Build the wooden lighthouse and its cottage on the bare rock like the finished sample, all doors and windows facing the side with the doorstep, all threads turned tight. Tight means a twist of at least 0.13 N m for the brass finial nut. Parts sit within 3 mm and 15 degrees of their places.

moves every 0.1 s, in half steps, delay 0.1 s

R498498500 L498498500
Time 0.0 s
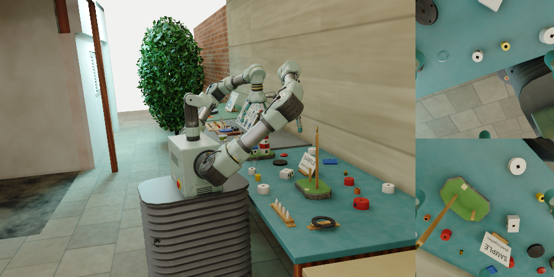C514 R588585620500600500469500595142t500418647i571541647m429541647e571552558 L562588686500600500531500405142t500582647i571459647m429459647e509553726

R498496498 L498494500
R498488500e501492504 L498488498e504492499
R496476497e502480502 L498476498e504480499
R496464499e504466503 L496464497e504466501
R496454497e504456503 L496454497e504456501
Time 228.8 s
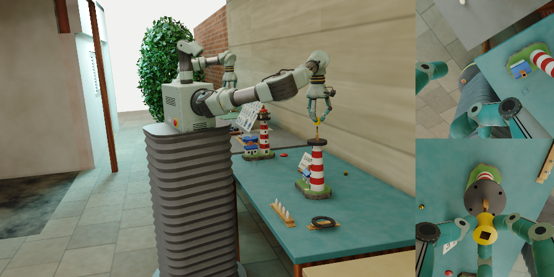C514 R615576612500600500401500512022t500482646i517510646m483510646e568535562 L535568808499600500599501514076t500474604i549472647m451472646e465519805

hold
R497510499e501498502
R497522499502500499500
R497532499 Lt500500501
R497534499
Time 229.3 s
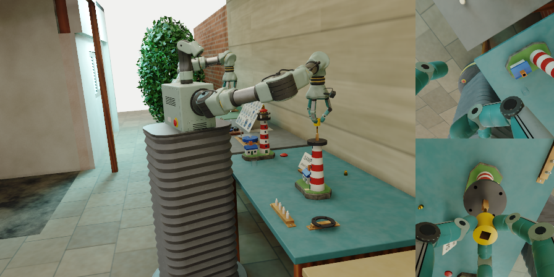C514 R616579612500600501401500512022t500482646i517510646m483510646e567536561 L535568808499600500599501514076t500474603i549472647m451472646e465519804

R497536499 Lt500500501
R497538499 Lt500499502
R497538499
R497538499
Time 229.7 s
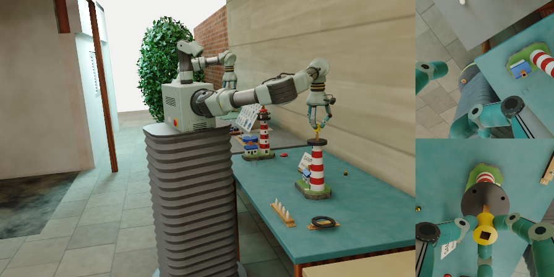C514 R616586612500600501401500512022t500482646i517510646m483510646e567539560 L535568808499600500599501514076t500474606i549472647m451472646e465519804

R497540499 Lt500500498
R497540499 Lt500501497
R497528499 Lt500501498
hold
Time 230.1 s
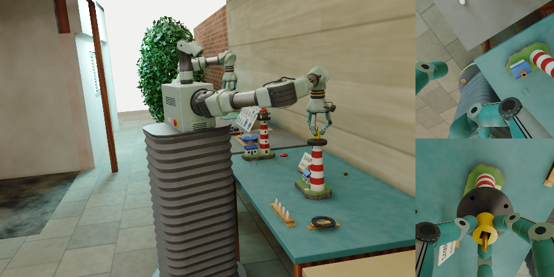C514 R616593612500600501401500512022t500482646i517510646m483510646e567542560 L535568808499600500599501514076t500474604i549472647m451472646e465519804

hold
R496498501
Lt500500501
Rt500508497i491495496m510495495
Rt500503499i497498499m504498499 Lt500500501
Rt500499500i501500500m499500500 Lt500500502
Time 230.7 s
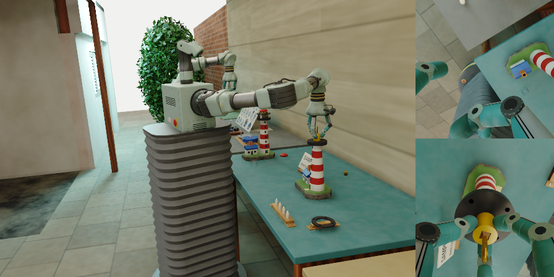C514 R616594612500600501401500512023t500481646i517510646m482510646e567543560 L535568808499600500599501514076t500474605i549472647m451472646e465519804

Rt500498500i502501500m498501500
Rt500497500i502502500m497502500
Rt500496500i503502500m496502500 Lt500500498
Rt500487500i510506500m490506500 Lt500500497
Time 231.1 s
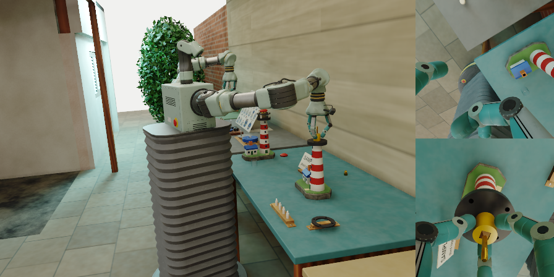C514 R615595612500600501401500512031t500477646i520512646m479512646e567543560 L535568808499600500599501514076t500474605i549472647m451472646e465519804

hold
hold
hold
hold
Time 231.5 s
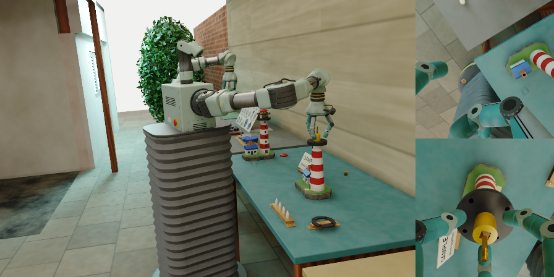C514 R615595612500600501401500512051t500466646i529517646m471517646e567543560 L535568808499600500599501514076t500474604i549472647m451472646e465519804

Lt500500501
hold
Lt500500502
R497490499
R497458499 Lt500500502
R498422501 Lt500499502
R496392506
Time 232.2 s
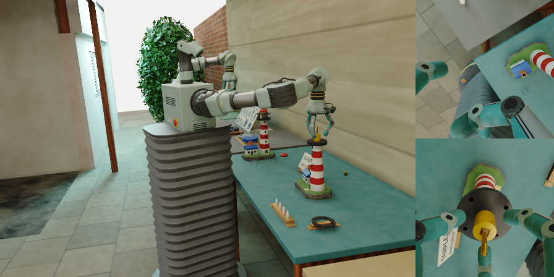C514 R616589612500600501401500512051t500466646i529517646m471517646e567541560 L535568808499600500599501514076t500474607i549472647m451472646e465519804

R490386514 Lt500500497
R480416537
R468462563500498500500
R455514591
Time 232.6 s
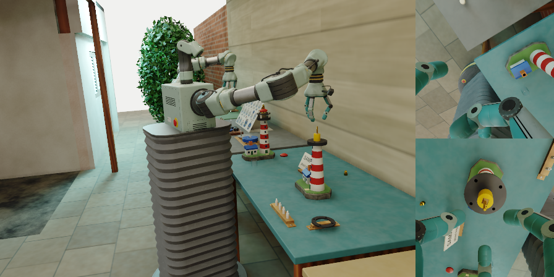C514 R612574619501600501401501512051t500466646i529517646m471517646e569533564 L535568808499600500599501514076t500474604i549472647m451472646e465519804

R445548607498498501500
R443566617500498500500
R440570620500496500500 Lt500500501
R440572620e552524573
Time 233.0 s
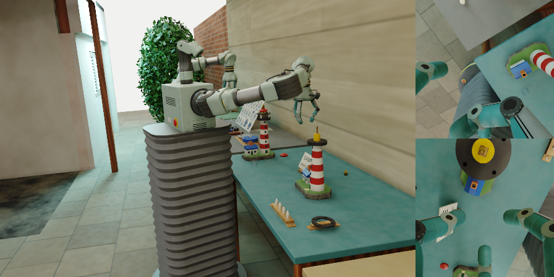C514 R602586639501600500401501510051t500466646i529517646m471517646e576537572 L535568808499600500599501514076t500474604i549472647m451472646e465519804

R437572619 Lt500500502
R439572618503498501500
R440572620503496501500 Lt500500502
R440572620 Lt500500502
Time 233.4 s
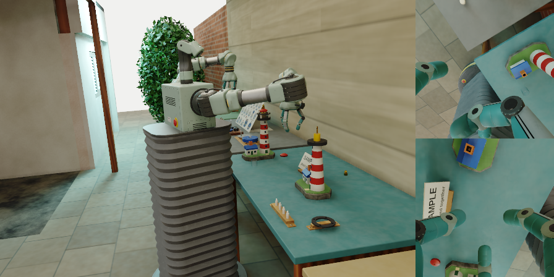C514 R593597658500600500400500509051t500466646i529517646m471517646e585542588 L535568808499600500599501514076t500474606i549472647m451472646e465519805

R440572620 Lt500500501
R439572618500498500500 Lt500500497
R441572617500496500500
R441572617
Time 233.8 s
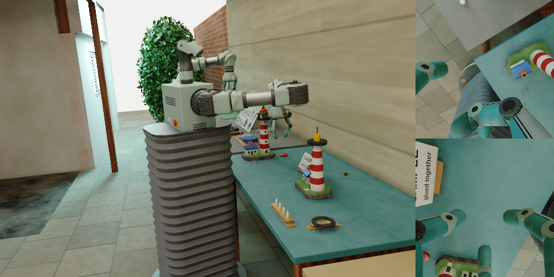C514 R582612682500600500400500507051t500466646i529517646m471517646e592550609 L535568808499600500599501514076t500474604i549472647m451472646e465519805

R441572617
R441572617502498499500
R441572617502496499500
R441572617 Lt500500501
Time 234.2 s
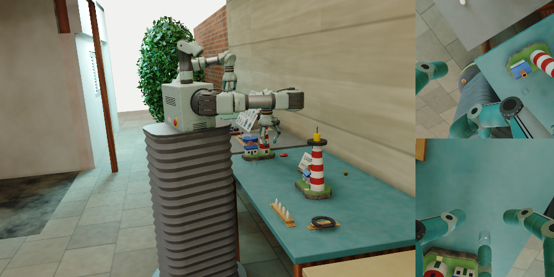C514 R573623700500600500400500505051t500466646i529517646m471517646e592560633 L535568808499600500599501514076t500474604i549472647m451472646e465519805

R441570617
R442572615500498500500 Lt500500502
R445576605 Lt500500502
R460578576502498499500 Lt500500502
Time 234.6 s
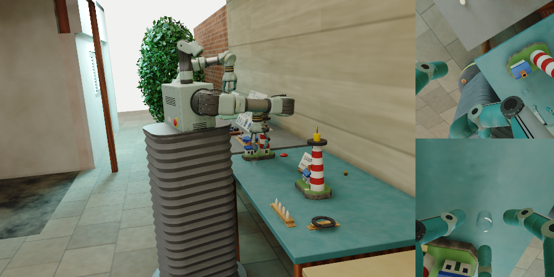C514 R563637721500600499400500504051t500466646i529517646m471517646e585569655 L535568808499600500599501514076t500474606i549472647m451472646e465519805

R475576543
R491552516 Lt500500498
Lt500500497
R499504498
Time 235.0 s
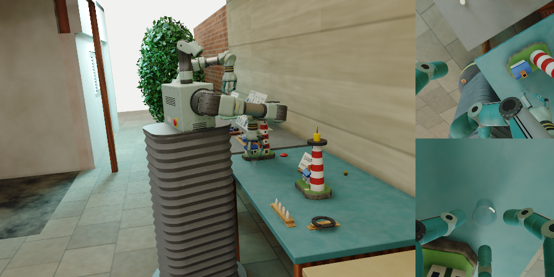C514 R560647727500600500400500503051t500466646i529517646m471517646e581577661 L535568808499600500599501514076t500473605i549472647m451472646e465519804

hold
hold
Lt500500501
hold
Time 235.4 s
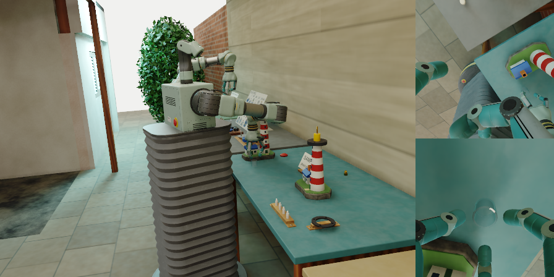C514 R560647727501600500400501503051t500466646i529517646m471517646e581577661 L535568808500600500599501514077t500473604i549472647m451472646e465519804

R501496496 Lt500500501
R500496494 Lt500500502
hold
Lt500500502
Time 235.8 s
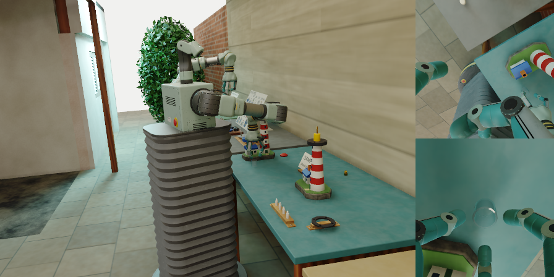C514 R560647726500600500400500503051t500466646i529517646m471517646e581577660 L535568808499600500599501514077t500473606i549472647m451472646e465519804

hold
Lt500500498
Lt500500497
R499508496
R499528496
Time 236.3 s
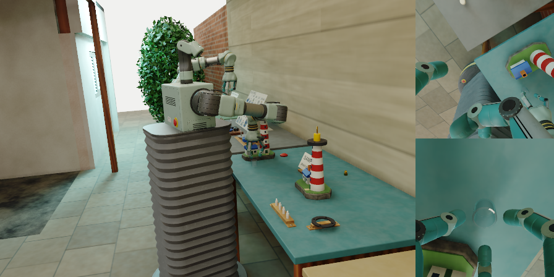C514 R560647727501600500400501503051t500466646i529517646m471517646e581577660 L535568808499600500599501514077t500473604i549472647m451472646e465519804

R499544496
R499548496
R499534498 Lt500500501
R499518496
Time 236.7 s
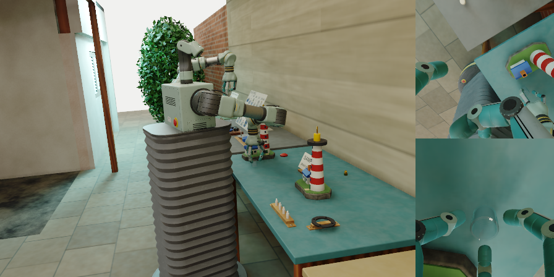C514 R560656726500600500400500503051t500466646i529517646m471517646e580582660 L535568808499600500599501514077t500473604i549472647m451472646e465519804

Lt500500502
R499500496501500502500 Lt500500502
Lt500500502
hold
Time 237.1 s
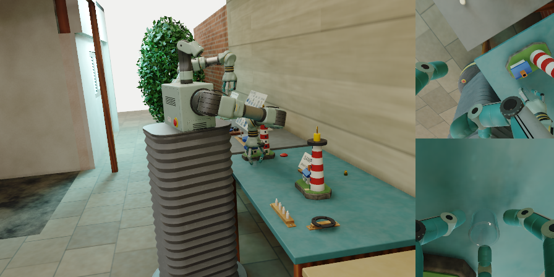C514 R560656726500600500400500503051t500466646i529517646m471517646e580583660 L535568808500600500599501514077t500473607i549472647m451472646e465519804

R499496498 Lt500500498
Rt500505500i497498500m504498500 Lt500501497
hold
Ri497498500m504498500
Rt500505500i497498500m504498500
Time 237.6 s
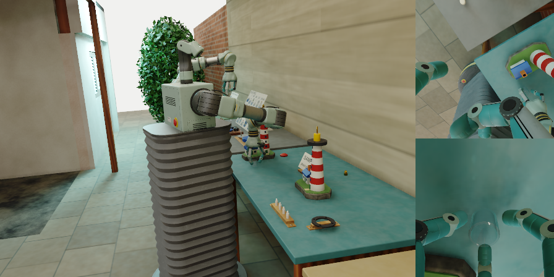C514 R560656726499600500400499503044t500471646i526515646m474515646e580583660 L535568808499600500599501514076t500474604i549472647m451472646e465519804

Ri497498500m504498500
Rt500505500i497498500m504498500
Rt500505500i497498500m504498500 Lt500499501
Ri497498500m504498500 Lt500499502
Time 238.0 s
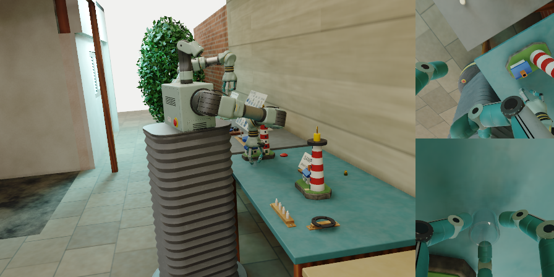C514 R560656726500600500400500503036t500475646i523513646m478514646e580583660 L535568808499600500599501514076t500474604i549472647m451472646e465519804

Rt500499500i497498500m499500500
Ri499500501
Rt500505498i496498499m505496498 Lt500500498
Rt500510497i491495496m511493496 Lt500501497
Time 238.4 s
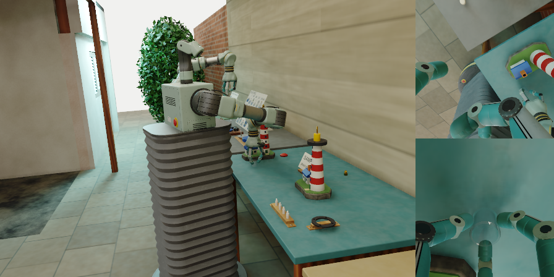C514 R560656726500600500400500503034t500476647i521512647m478513646e580583660 L535568808500600500599501514077t500473606i549472647m451472646e465519804

Rt500508498i493496497m509495497
Rt500507497i492496496m509494496
R499482498t500508497i491495496m510494496
R499452498
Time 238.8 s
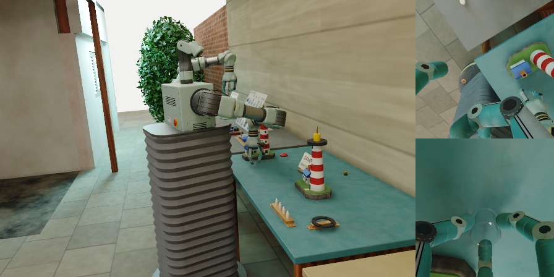C514 R560656726500600500400500503031t500478646i521512646m479513646e580582660 L535568808499600500599501514076t500474603i549472647m451472646e465519804

R504414488 Lt500500501
R512384468
R525378440500502500500 Lt500499502
R540388411500506500500
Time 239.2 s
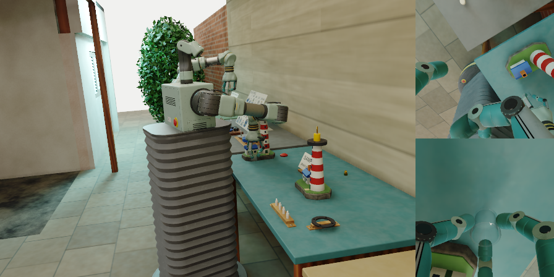C514 R561642724500600500400500503031t500478646i521512646m479513646e585571656 L535568808500600500599501514076t500474604i549472647m451472646e465519804

R551406388t500509497i490494496m512492495 Lt500499502
R557416375498508501500t500510496i488493495m513492494 Lt500500502
R560420372498508501500t500511496m514491494 Lt500500501
R558422372498508501500 Lt500501498
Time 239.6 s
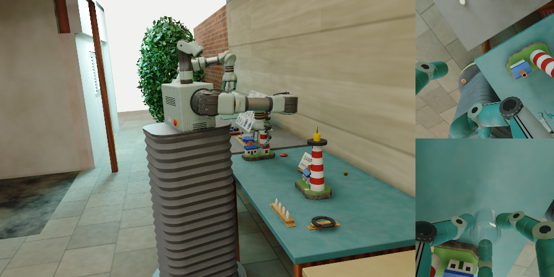C514 R570625705500600500400500507031t500478646i520512646m479513646e592560634 L535568808499600500599501514077t500473607i549472647m451472646e465519804

R558422374500508500500 Lt500501497
R558422372500508500500i488493494
R558422372498508501500
R558422372498506501500
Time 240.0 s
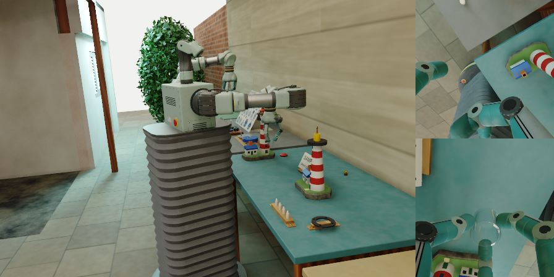C514 R581612683500600501401500512030t500478646i521512646m480513646e592550610 L535568808500600500599501514076t500474604i549472647m451472646e465519805

R558422374498506501500
R558422374500508500500t500509496i490495496m511493495 Lt500499500
R558422374500508500500t500508497i491496497m510494496 Lt500499501
R556422373498508501500i492496497
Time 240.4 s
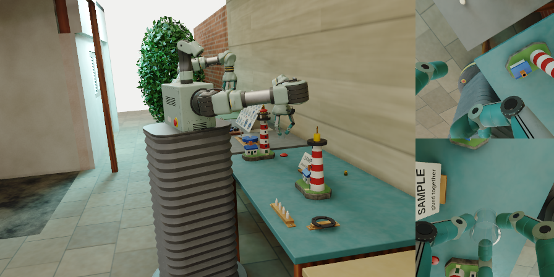C514 R592598661500600500401499517030t500478646i520512646m479513646e585542588 L535568808500600500599501514076t500474604i549472647m451472646e465519805

R558422372498508501500t500509496i491495496m511493495 Lt500500502
R556422373498508501500t500510496i489494495m512492494 Lt500500502
R558422374499508498500t500511495i488493494m514491493 Lt500500502
R557422375499506498500
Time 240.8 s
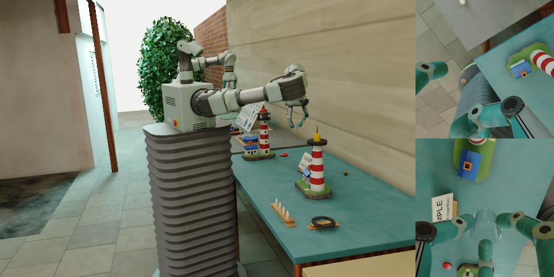C514 R603583636499600501402499522030t500478646i521512646m480513646e576536572 L535568808499600500599501514076t500474607i549472647m451472646e465519805

R556426379497506499500 Lt500500498
R552432387498506501500 Lt500500497
R543458408498506501500
R530496431
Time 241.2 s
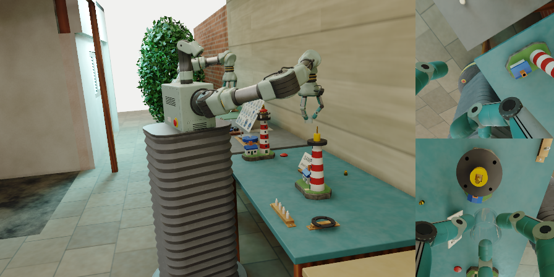C514 R612573619499600501403499525030t500478646i521512646m480513646e569532565 L535568808499600500599501514077t500473604i549472647m451472646e465519805

R518538457497502499500
R508568480t500507497i492496497m509494496
R502566493 Lt500500501
R497540499
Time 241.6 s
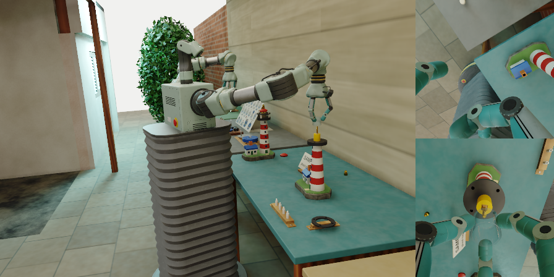C514 R616580611499600500404499526031t500478646i521512646m480513646e568537562 L535568808499600500599501514077t500473604i549472647m451472646e465519805

Rm510494496 Lt500500502
R496500501 Lt500500502
Lt500500502
hold
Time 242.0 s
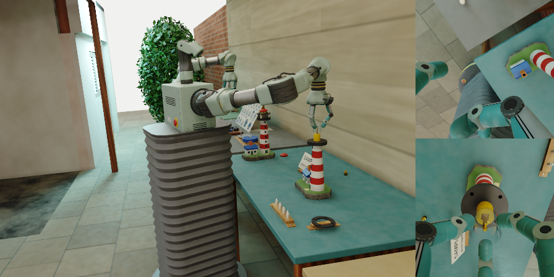C514 R616583611499600500404499526031t500478646i521512646m480513646e568538561 L535568808499600500599501514077t500473606i549472647m451472646e465519805

R498500501 Lt500500498
R500504500 Lt500500497
R499508498502500499500
R497510499
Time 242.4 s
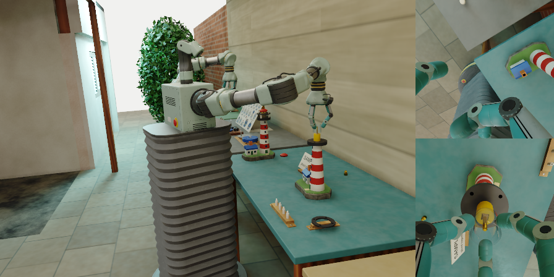C514 R616584611499600500404499526031t500478646i521512646m480513646e568538561 L535568808499600500599501514077t500473604i549472647m451472646e465519805

R497512499
R498512501
R498512501 Lt500500501
R498512501 Lt500500502
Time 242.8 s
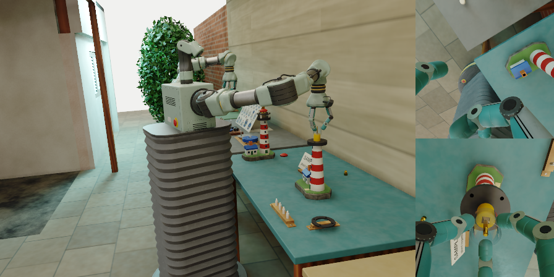C514 R616587611500600501404499526031t500478646i521512646m480513646e568540561 L535568808499600500599501514077t500473604i549472647m451472646e465519805

R497510499
R497510499 Lt500500502
R496510499 Lt500500502
R496512499 Lt500500501
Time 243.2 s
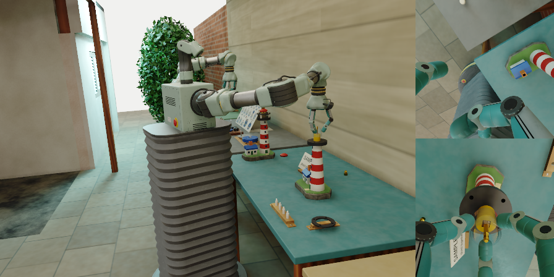C514 R616589611499600501404499526031t500478646i521512646m480513646e568541561 L535568808499600500599501514077t500473607i549472647m451472646e465519805

R497512499 Lt500500498
R498512501 Lt500501497
R498510501
R498508501
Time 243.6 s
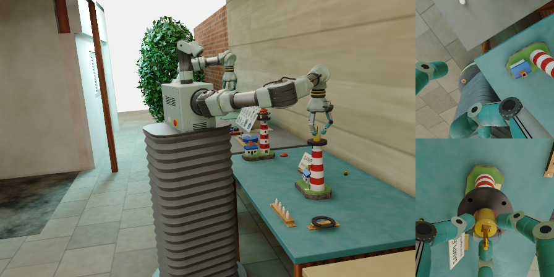C514 R616592612499600501404499526031t500478646i521512646m480513646e568542560 L535568808499600500599501514076t500474604i549472647m451472646e465519805

R497504499
hold
Lt500499500
Lt500499501
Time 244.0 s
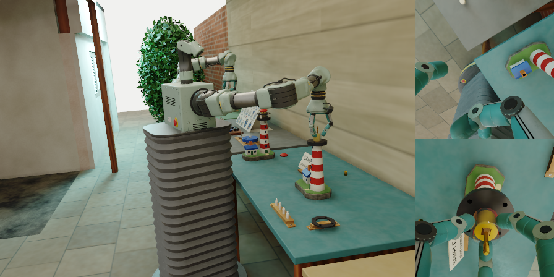C514 R616593611500600501404499526031t500478646i521512646m480513646e568542560 L535568808499600500599501514077t500473605i549472647m451472646e465519805

hold
Lt500500502
Lt500500501
R496498501 Lt500500498
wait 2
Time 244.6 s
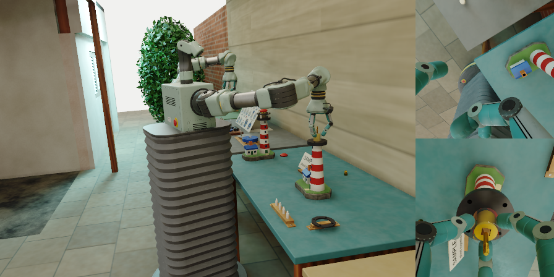C514 R616593612500600501404499526031t500478646i521512646m480513646e568542560 L535568808499600500599501514077t500473604i549472647m451472646e465519805

Lt500501499
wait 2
Rt501506498i493497498m508495497 Lt500500501
Rt500502499i497499499m503498499
Rt500499500i501500500m499500500 Lt500499501
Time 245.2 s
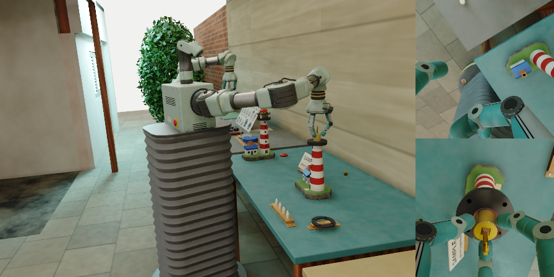C514 R616593612500600501404499526033t500477646i522513646m478514647e568542560 L535568808499600500599501514076t500474604i549472647m451472646e465519805

Rt500498500i502501500m498501500 Lt500499502
Rt500497500i503501500m497502500
Rt500496500i503502500m497502500 Lt500500502
Rt500494500i504502500m496502500
Rt500495500i503502500 Lt500501498
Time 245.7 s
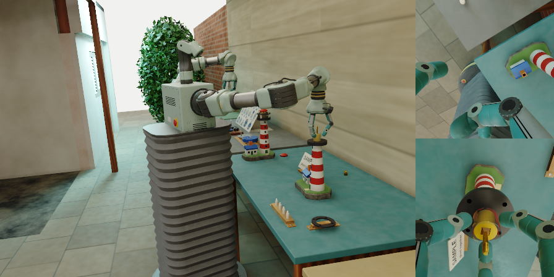C514 R616593612500600501404499526043t500471646i526515646m475516647e568542560 L535568808499600500599501514077t500473607i549472647m451472646e465519805

hold
Rt500498500
Rm499500500 Lt500500499
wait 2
Lt500500501
R498492501
R498462501
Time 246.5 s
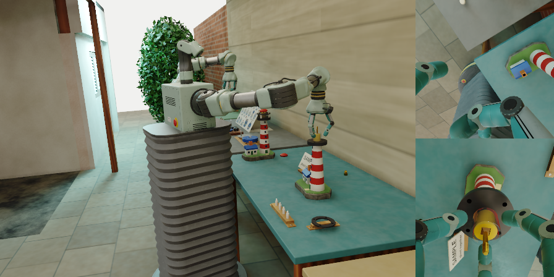C514 R616593612500600501404499526047t500468646i527515646m473516647e568542560 L535568808499600500599501514076t500474604i549472647m451472646e465519805

R498422501 Lt500500502
R493396498
R488392496500502500500
R472432487500506500500 Lt500500498
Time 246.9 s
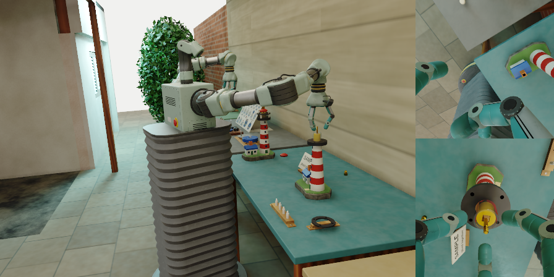C514 R616580612500600501404499526047t500468646i527515646m473516647e567536562 L535568808499600500599501514076t500474606i549472647m451472646e465519805

R458484477500512500500 Lt500500497
R438544465498516501500
R427584457498518501500
R416606452500520500500
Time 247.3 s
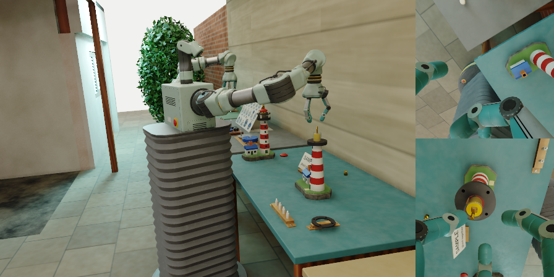C514 R606581606500600500406500534047t500468646i527515646m473516647e562540555 L535568808499600500599501514076t500474603i549472647m451472646e465519805

R412614451500522500500
R410614452500524500500 Lt500500501
R411614454500522500500
R411614454500522500500 Lt500500501
